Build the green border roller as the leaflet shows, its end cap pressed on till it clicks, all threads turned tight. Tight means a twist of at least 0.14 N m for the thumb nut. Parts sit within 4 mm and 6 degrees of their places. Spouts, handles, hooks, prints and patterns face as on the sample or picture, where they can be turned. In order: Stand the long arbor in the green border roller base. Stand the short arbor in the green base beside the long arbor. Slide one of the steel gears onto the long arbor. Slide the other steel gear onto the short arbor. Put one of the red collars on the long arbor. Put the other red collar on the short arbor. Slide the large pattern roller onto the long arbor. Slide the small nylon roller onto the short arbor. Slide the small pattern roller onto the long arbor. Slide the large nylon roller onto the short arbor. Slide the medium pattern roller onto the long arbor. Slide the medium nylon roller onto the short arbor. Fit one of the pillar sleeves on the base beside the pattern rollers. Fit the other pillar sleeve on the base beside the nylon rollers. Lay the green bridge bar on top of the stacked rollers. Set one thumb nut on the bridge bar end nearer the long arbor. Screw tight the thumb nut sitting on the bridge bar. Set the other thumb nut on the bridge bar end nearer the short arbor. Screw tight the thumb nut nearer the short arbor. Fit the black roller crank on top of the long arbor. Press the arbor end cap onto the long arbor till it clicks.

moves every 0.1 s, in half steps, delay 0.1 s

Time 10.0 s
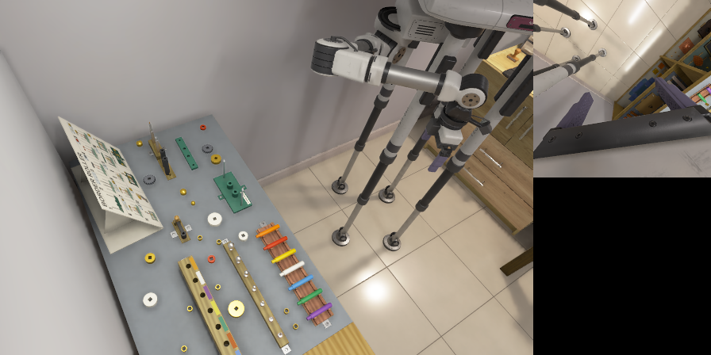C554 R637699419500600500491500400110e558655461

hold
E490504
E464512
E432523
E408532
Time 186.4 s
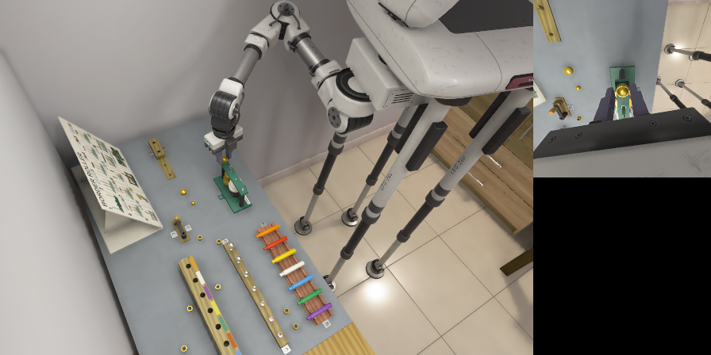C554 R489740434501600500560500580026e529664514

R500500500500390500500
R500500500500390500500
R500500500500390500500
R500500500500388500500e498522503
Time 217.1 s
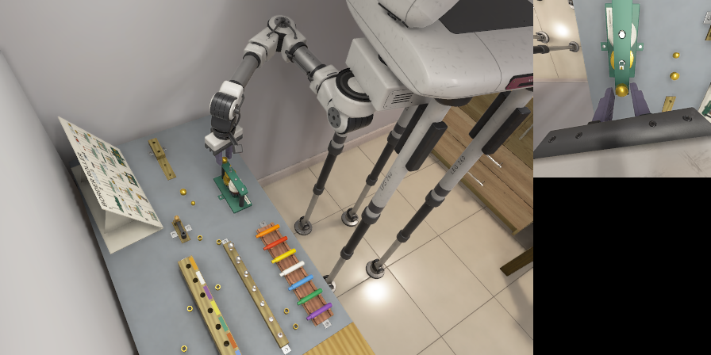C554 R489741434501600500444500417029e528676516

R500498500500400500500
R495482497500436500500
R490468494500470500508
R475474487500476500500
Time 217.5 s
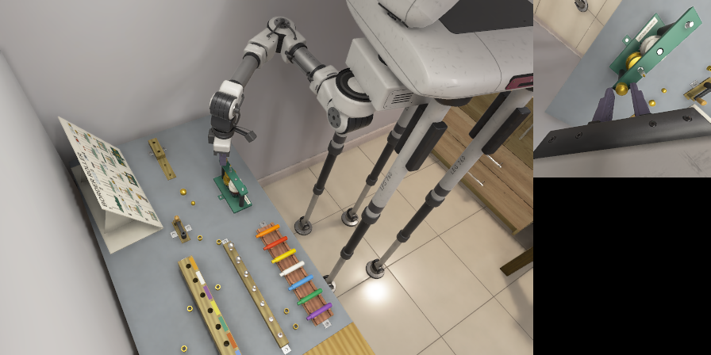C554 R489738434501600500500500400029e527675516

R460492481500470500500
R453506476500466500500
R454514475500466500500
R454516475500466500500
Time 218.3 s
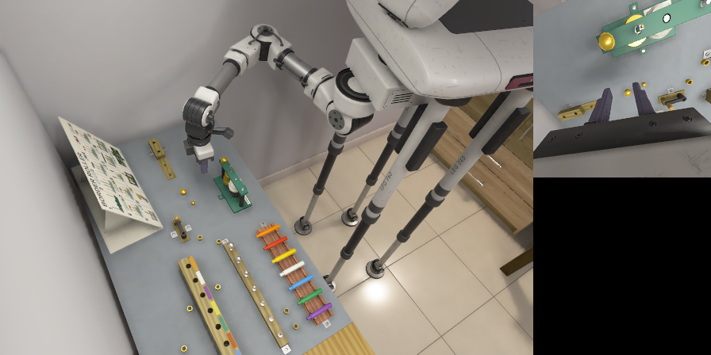C554 R471740425501600500545499411037e514678505

R453522476499464502500
R453534476499466502500
R458546477500468500500
R472550485500478500500
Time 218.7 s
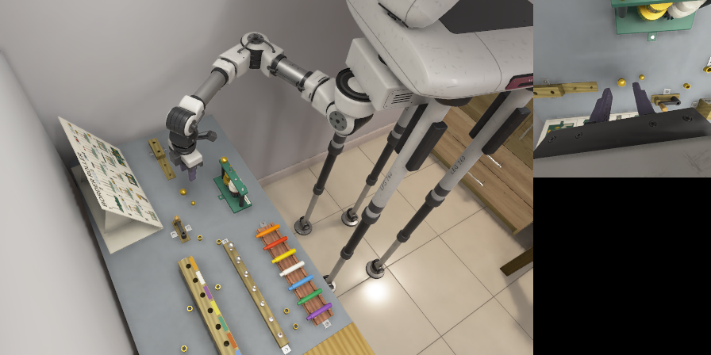C554 R461746420501600499568499426037e507682498

R485544493501490503500
R495530497
R498518499500498500500
R500510500
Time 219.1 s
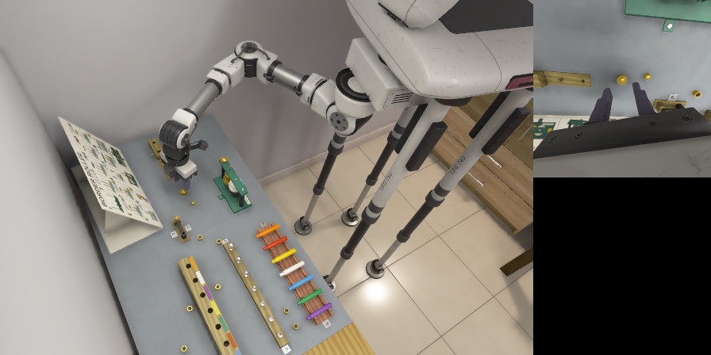C554 R457755417500600500575500434037e504686494

R502506501
hold
hold
hold
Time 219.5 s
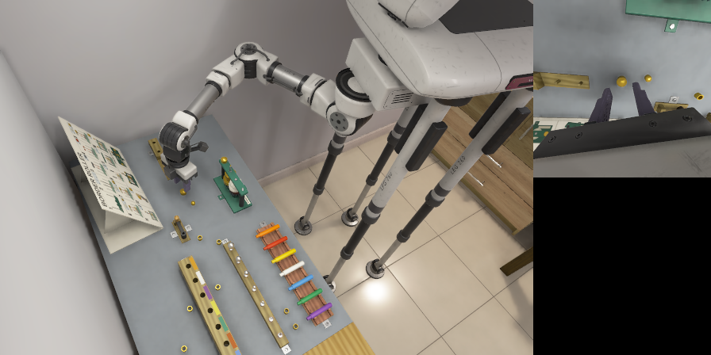C554 R457756418501600500576499435037e504687494

R500506500500506500500e502514501
R500514500500514500500e502518501
R499524502500520500500e502516501
R501530503500524500500e502516501
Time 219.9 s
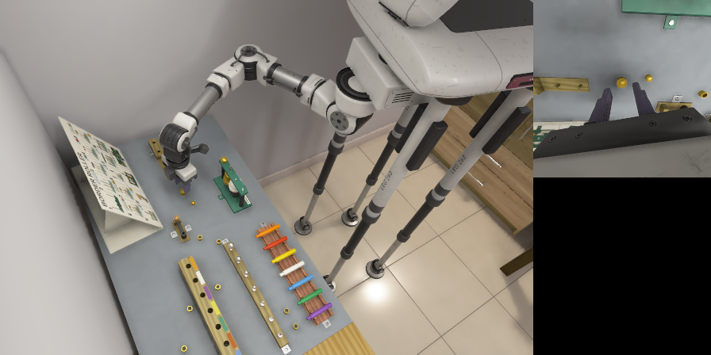C554 R457759418501600500569499428037e505690494

R502530501500520500500
R500528500500512500500
R500520500
R500514500500502500463
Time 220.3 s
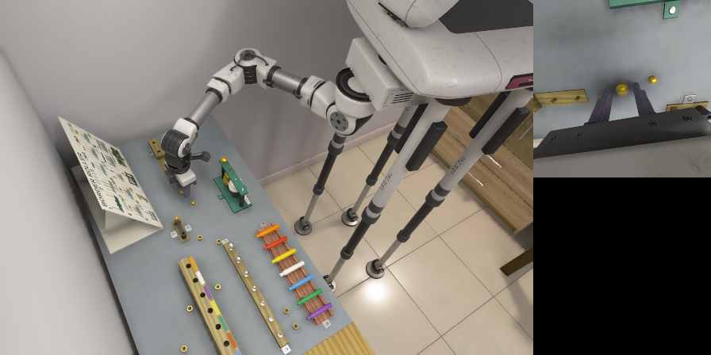C554 R457765418501600500562499421037e505693494

R500508500
R500506500
hold
hold
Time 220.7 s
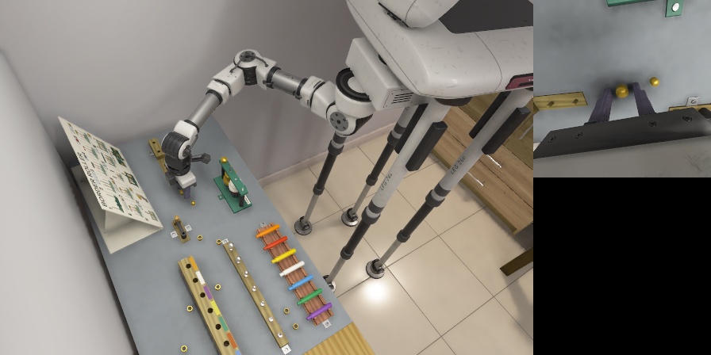C554 R457767418501600500561499421033e505694494

hold
hold
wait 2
R503478499500498500500
R508458498500496500500
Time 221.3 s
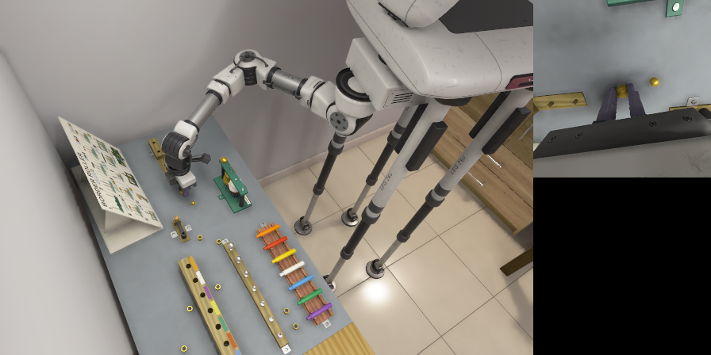C554 R457767418501600500561499421020e505694494

R532442494500486500500
R558436486500476500500
R574438482500468500500
R580444480500466500500
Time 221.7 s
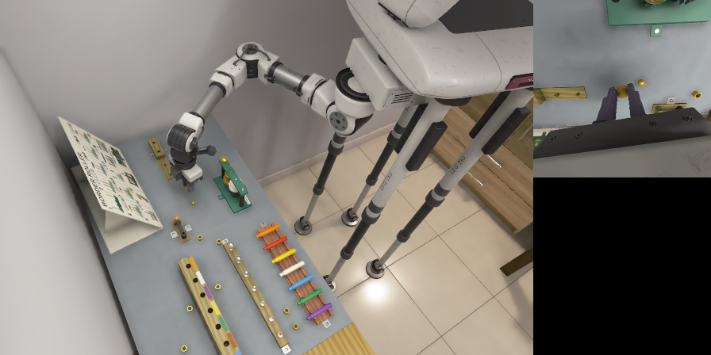C554 R464755416500600500569499428020e506687496

R582448480500464500500
R582448480501464498500
R584446481501464498500e503480502
R582446480498464499500e503482499
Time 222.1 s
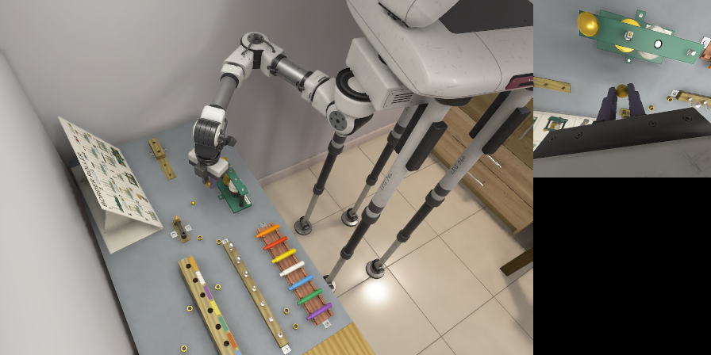C554 R484742412500600500587500451020e508679499

R582448480498466499500
R577454481501468498500
R560468485501474498500
R539486489499482497500
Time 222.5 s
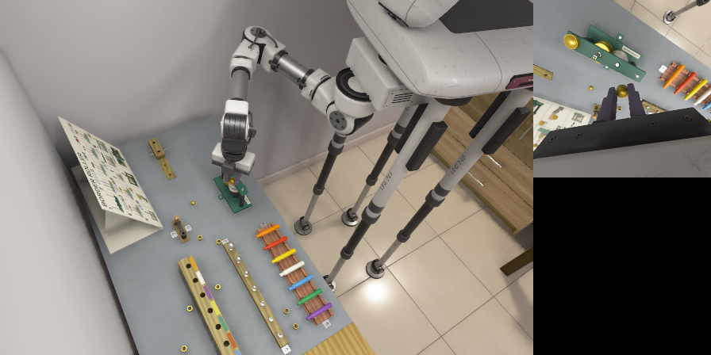C554 R500732408500600500596500472020e508675498

R520502494498490499500
R507510497
R501510498500500500500
hold
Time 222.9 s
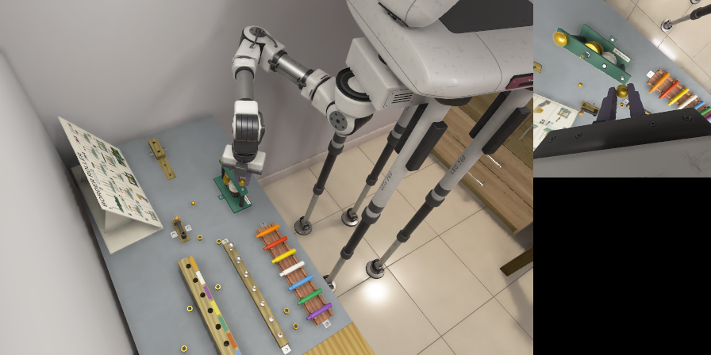C554 R505731407500600499598500481020e508675498

R500502500
hold
hold
hold
R501510503
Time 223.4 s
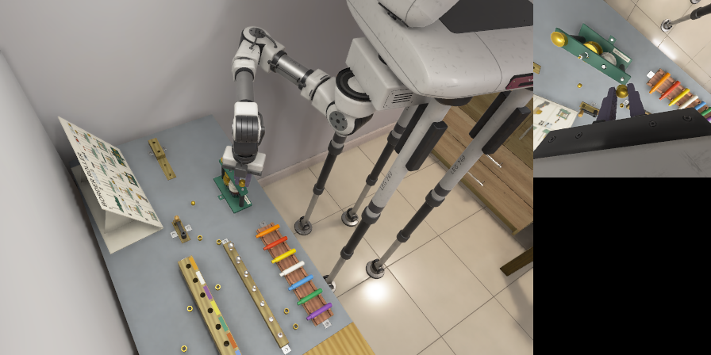C554 R505732407501600500598499481020e507676497

R503522507
R502526508
R502522508
R502518504
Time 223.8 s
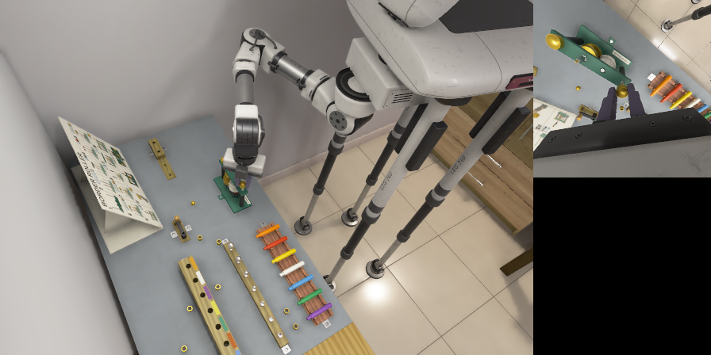C554 R506736408501600499598499481020e508678499

R502516501
R500512500
R498508499
R500508500
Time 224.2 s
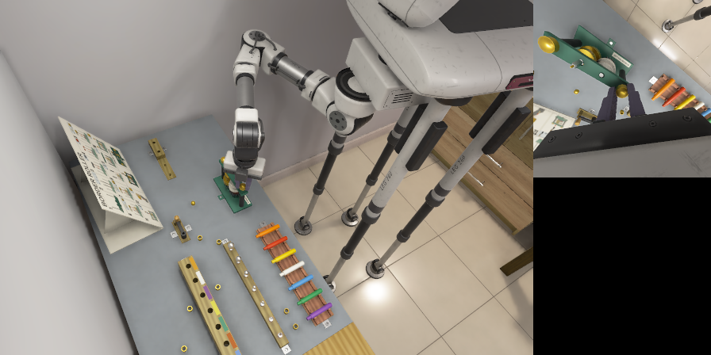C554 R506739408501600500598499481020e508679499

R500508500
hold
hold
R499502502500546500500
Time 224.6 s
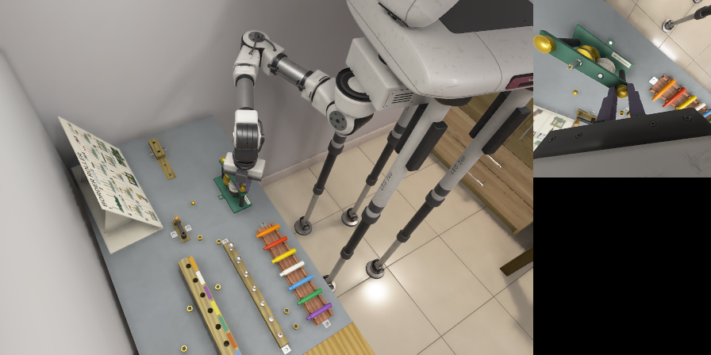C554 R506741408501600499598499481019e508680499

R499502502500592500500
R499502502501610498500
R499502502501612498500
R497502501500612500500e500498500
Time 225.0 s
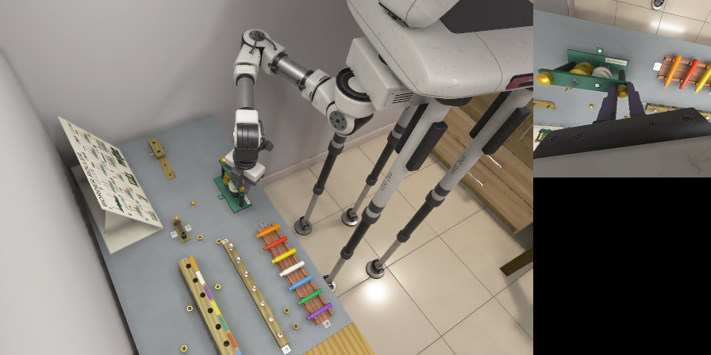C554 R506741408501600499574499433019e508678499

R497502501500612500500
R496502502500612500500
R496502502500612500500
R498502503503612499500
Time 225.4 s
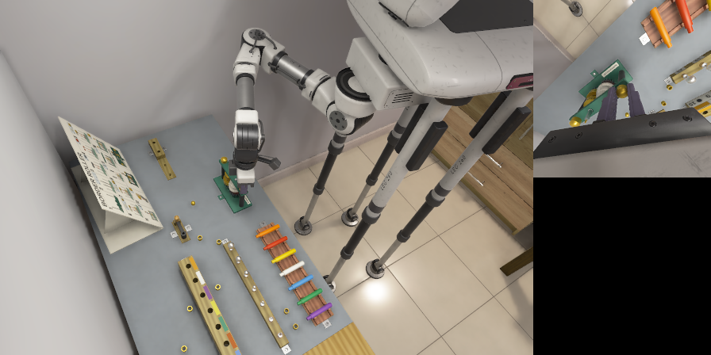C554 R506741408501600499501499400019e508677499

R498502503503612499500
R498502503500612500500
R497502505500610500500
R497502505503610499500
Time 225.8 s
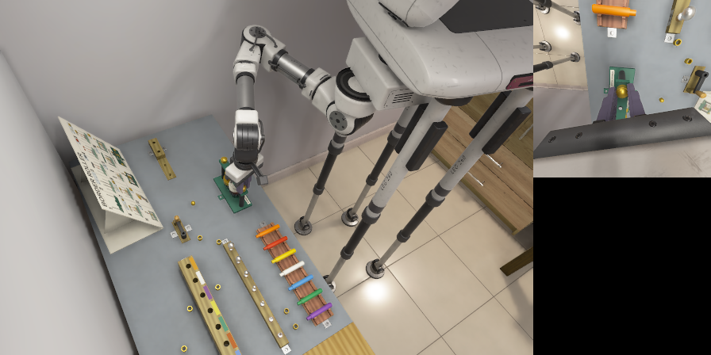C554 R506741408501600499427500432019e508675499

R497502505503612499500
R499502506501612498500e503494502
R500502504501612498500
R500502504503612499500
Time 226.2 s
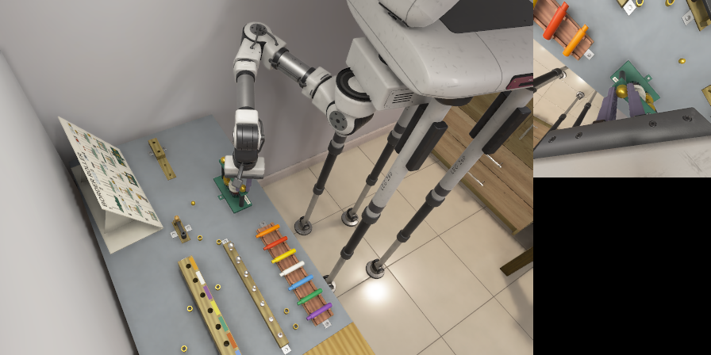C554 R506741407500600499400501508019e509673498

R500502504503612499500
R500500504501612498500
R500500504501612498500
R501500505501612498500e502488497
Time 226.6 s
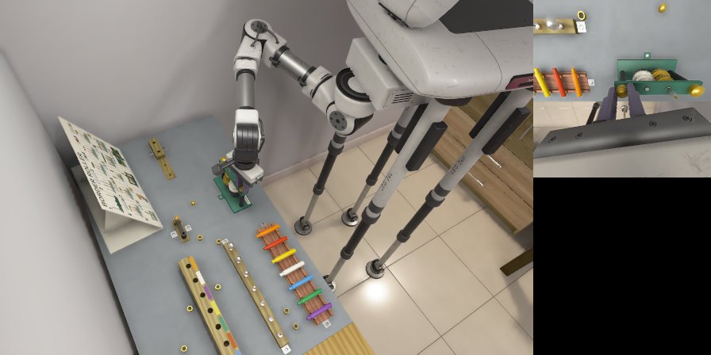C554 R506741408500600499447501585019e509669498

R502500504501612498500
R501500503501612498500
R501500503501612498500
R501500503501610498500e502490501
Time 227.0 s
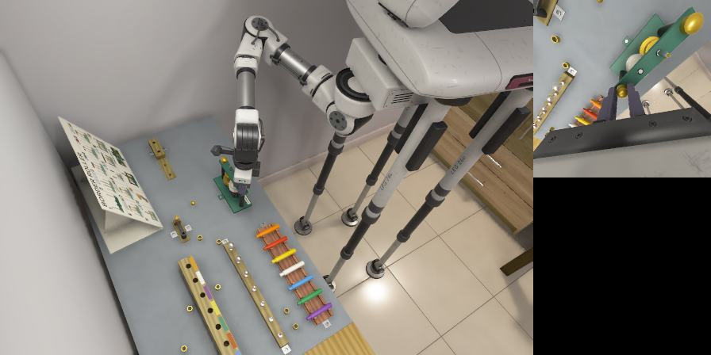C554 R506741408500600500527500596019e509665497

R501500503499610497500
R501500503498612499500
R502500501500604500500
R500500500501566498500
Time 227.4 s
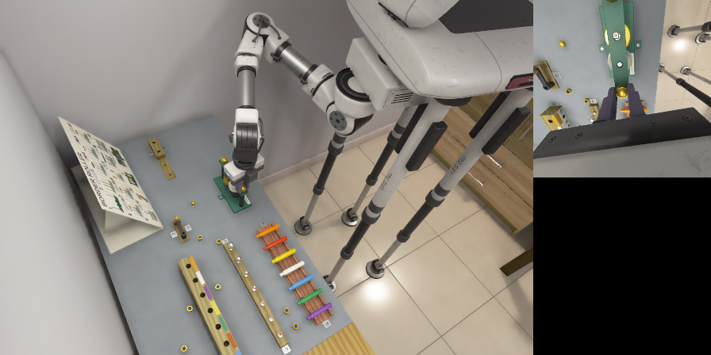C554 R506741408500600499589500546019e510663497

hold
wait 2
R499500502500500500510
R499500502500500500508
hold
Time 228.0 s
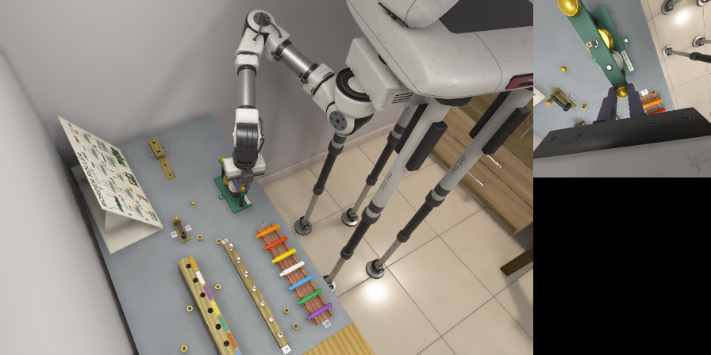C554 R506741408500600499596500528019e510662497

hold
R500500500
hold
R501500498500476500500
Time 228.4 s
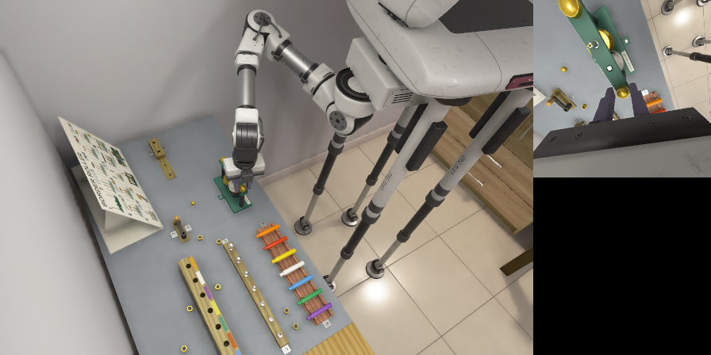C554 R506741408500600499596500528027e510662497

R500500500500432500500
R500500500500400500500
R500500500500390500500
R500500500502390501500e495522501
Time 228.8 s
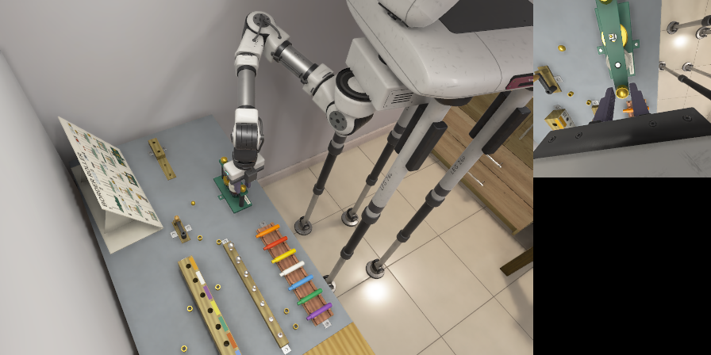C554 R506741408501600499568500573027e510664497

R500500500499390502500
R500500500500388500500
R500500500500388500500
R500502500500390500500
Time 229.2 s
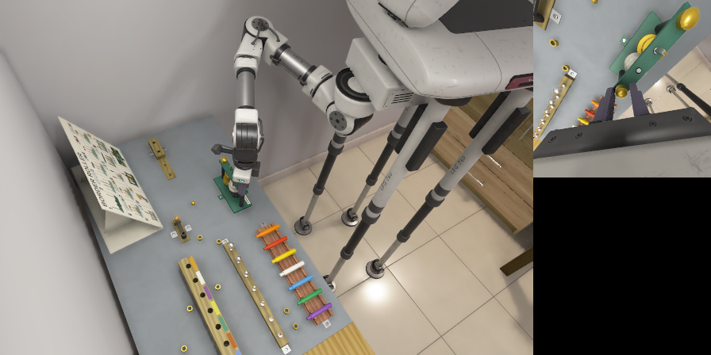C554 R506741408501600500501500600027e509668498

R500502500500390500500
R500500500500390500500
R500498500499390502500
R500500500499388502500e500518504
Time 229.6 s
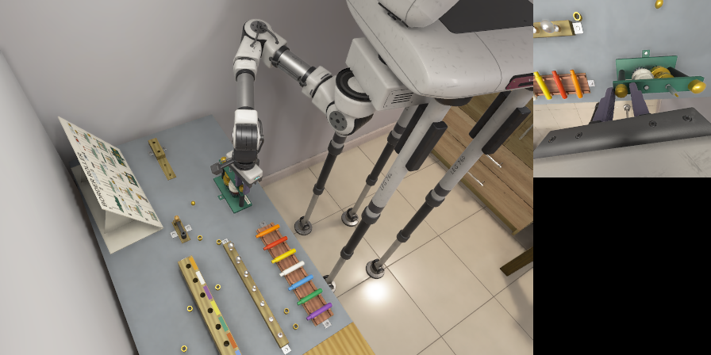C554 R506741408501600500427501568027e509670498

R500500500500388500500
R500500500500390500500
R500500500500390500500
R500500500500390500500
